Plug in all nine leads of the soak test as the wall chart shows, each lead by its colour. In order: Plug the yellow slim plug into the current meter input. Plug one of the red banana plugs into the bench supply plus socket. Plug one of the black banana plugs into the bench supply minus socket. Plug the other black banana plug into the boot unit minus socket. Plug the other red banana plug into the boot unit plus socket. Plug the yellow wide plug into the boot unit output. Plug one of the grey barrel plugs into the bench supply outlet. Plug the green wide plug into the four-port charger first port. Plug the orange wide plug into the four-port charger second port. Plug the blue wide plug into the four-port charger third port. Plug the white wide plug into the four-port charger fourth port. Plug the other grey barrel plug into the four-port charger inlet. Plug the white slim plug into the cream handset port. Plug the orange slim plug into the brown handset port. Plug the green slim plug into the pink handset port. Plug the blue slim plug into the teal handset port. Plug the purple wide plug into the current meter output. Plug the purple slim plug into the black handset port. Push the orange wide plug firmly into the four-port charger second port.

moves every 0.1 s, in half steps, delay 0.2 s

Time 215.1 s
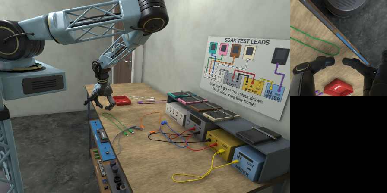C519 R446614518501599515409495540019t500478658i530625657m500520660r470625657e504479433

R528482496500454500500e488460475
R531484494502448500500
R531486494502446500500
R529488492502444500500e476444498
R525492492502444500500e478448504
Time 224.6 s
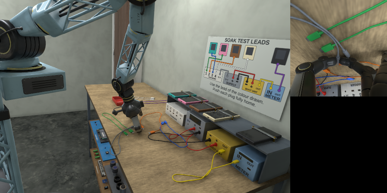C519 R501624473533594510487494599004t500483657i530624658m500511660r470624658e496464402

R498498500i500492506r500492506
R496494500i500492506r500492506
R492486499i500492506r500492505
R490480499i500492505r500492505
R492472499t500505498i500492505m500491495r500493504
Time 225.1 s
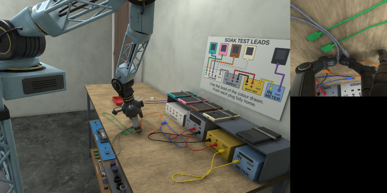C519 R500623473533594511487493599004t500484657i530616663m500511660r470611668e495463401

R496470500t500503499i500492505m500494497r500493504
R498480500i500493504m500495498e488480497
Ri500493504e496496494
Ri500494504
R500500500i500495503r500499500
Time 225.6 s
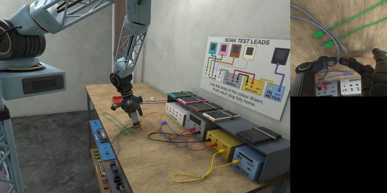C519 R499617473533594510487494599004t500484657i530605671m500511660r470601674e493457402

hold
R502496498
R508484497m500495497r500499500
R517470489
R532458475
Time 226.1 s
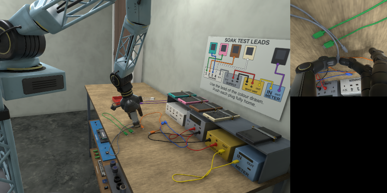C519 R499617473533594510487494599004t500484657i530598674m500511660r470599674e492457402

R546456456e454438478
R553470438500502500500i500499501r500499501e457452464
R556486426500504500500i500498501e467472461
R556498422e473482462
R555500420500502500500i500499500e477486464
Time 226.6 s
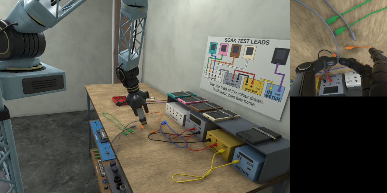C519 R508608464533594510487494599004t500484657i530598675m500511660r470598675e483444398

R553502418500504500500i500501500e481482486
R555502418i500500501m500494497r500499500e486478503
R555504420498504500500i500499500m500495498e489480513
R553504420i500499500r500501500e493488511
R550512424i500501499m500495497e502500504
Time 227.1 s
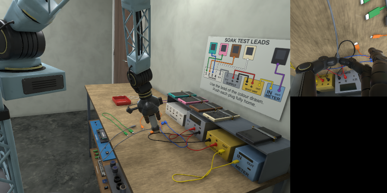C519 R524608442533594509490494599004t500484657i530597676m500511660r470596676e477438393

R546522431498502498500r500501499e510514497
R537538445e519532484
R523546460498502500500t500504498m500494497e522544472
R514546473500502500500i500499500r500499500e523546468
R509542483e519542469
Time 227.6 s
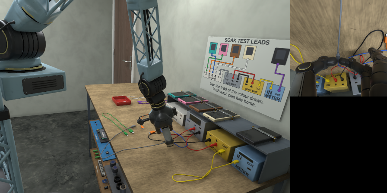C519 R536614424534594508492495600003t500484658i530597675m500510660r470597675e480443390

R505534488e514536475
R503526492e509526483
R500522498i500495503m500492496r500500501e512520497
Rt500505498i500495503r500499501e511512507
Rt500506497m500490495
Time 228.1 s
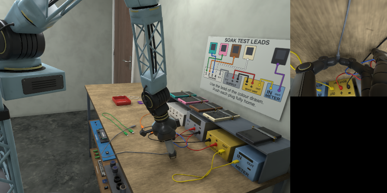C519 R538622420533594510492492599003t500484658i530604671m500511660r470596675e482450384

R500512504t500507497m500489494
Rt500508496m500488493
hold
Ri500495503
Rt500504497i500501500m500494495r500508496
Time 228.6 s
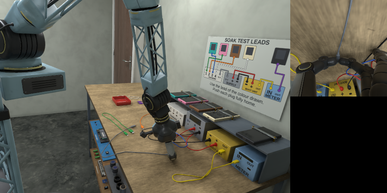C519 R538622419533594512492490599003t500484658i530606670m500510660r470595676e482451382

Rt500498499i500511493m500503498r500520489
R500512506t500494500i500512492m500509500r500522486
Rt500493501m500510501r500519486
Rt500495500i500508494m500507501r500512490
R496498504i500507494
R496482506t500498501i500508493
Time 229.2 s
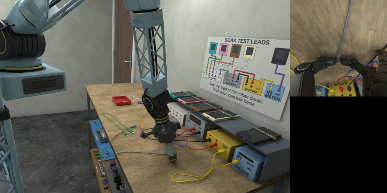C519 R538624420533594510493492599016t500480658i530618662m500519660r470620661e483451384

R491460509t500499501i500509492e484460527
R480440520496496500500i500503497e471440534
R467432537498490500500i500499502e465432539
R453442556500484500500i500497503e467440535
R440458567500478500500i500498502e474458526
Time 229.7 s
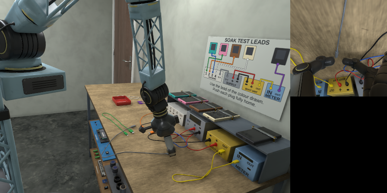C519 R535615423534594508491495599020t500477658i530627654m500520660r470624657e478441390

R434478575500474502500e487476517
R431488579500470502500
R431498581500468500500
R429500579500466500500e506498527
R429500579502466500500e509498533
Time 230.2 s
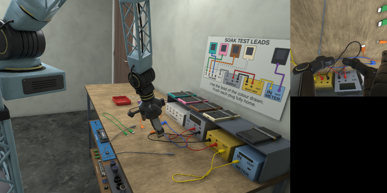C519 R521607439531594514472495596020t500477658i530624657m500520660r470624657e474434394

R431500579502468502500e511500533
R432504577500472502500e516508531
R436508575500474500500e519514532
R440510567502480500500
R451512556502486500500
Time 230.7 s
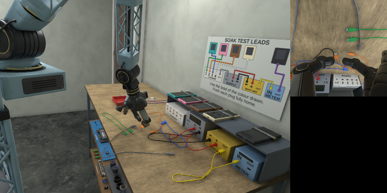C519 R502607460526594522446495584020t500477658i530624657m500520660r470624657e477434402

R463514541500490500500
R473512530500494500500
R485508517
R494502505
hold
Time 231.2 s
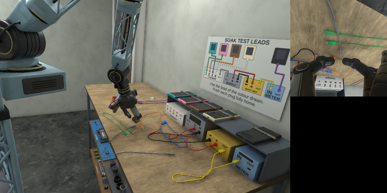C519 R490610473524594526435495576020t500477658i530624657m500520660r470624657e482439411

hold
R500500500
hold
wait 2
R504518504500494502500
R507534509500490502500
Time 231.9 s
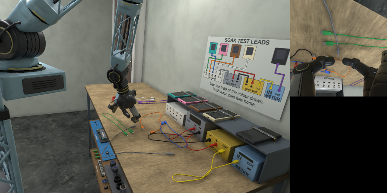C519 R490610474523594526435495576020t500477658i530624657m500520660r470624657e483439411

R509544511500488500500e531540515
R507544507500490500500e531540515
R504538504500494500500e528540506
R502532502
R500526500
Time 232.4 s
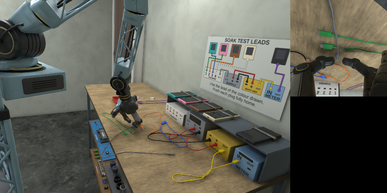C519 R491620476520594528429495570020t500477658i530624657m500520660r470624657e490449414

R500518500
R500510500
hold
Rt500500501
hold
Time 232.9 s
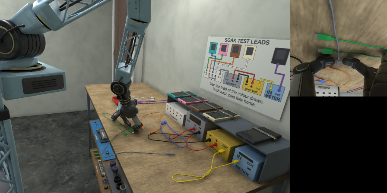C519 R492624476521594528429495570019t500478657i530625657m500520660r470624657e492453414

hold
hold
Rt500499502
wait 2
R496504502t500502501m500497500
R494504502t500504501m500495500
Rm500495500
Rt500503501m500495500
Rt500503501m500495500
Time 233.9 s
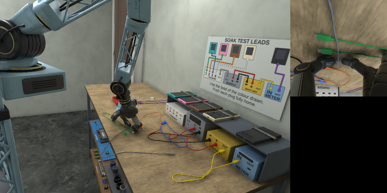C519 R491624476521594527429495570013t500480657i530625657m500517660r470624657e492452414

Rm500495500
Rt500503501m500495500
Rt500500501i500499501m500497499r500500501
Rt500502499i500495504m500495497r500496504
Rt500504498i500493506m500492495r500493506
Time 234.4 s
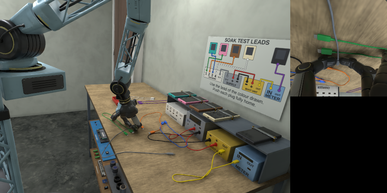C519 R491624476521594527429495570006t500483657i530625657m500512661r470624657e492452414

R498504500i500493506r500493506
Ri500492506r500492506
R496500498r500492506
R493496493i500492506r500492506
R491488489i500492506r500492505
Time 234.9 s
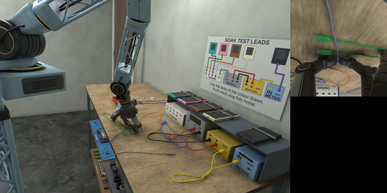C519 R490624476520594528429494570004t500483657i530621660m500511659r470614666e492453413

R489478487t500504498i500492506m500492496r500492505
R489474491i500492505r500493504
R493474493t500503499i500492505m500495498r500493504
R496484496t500502500i500492505m500497499r500497501
R498494498i500495503r500500499
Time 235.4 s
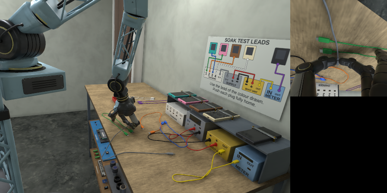C519 R488619474520594528429494570004t500483657i530610667m500510660r470604672e490449412

Rr500503498
Ri500501500r500505498
hold
Ri500502499m500496498r500502498
R500496500t500503499m500495498r500502498
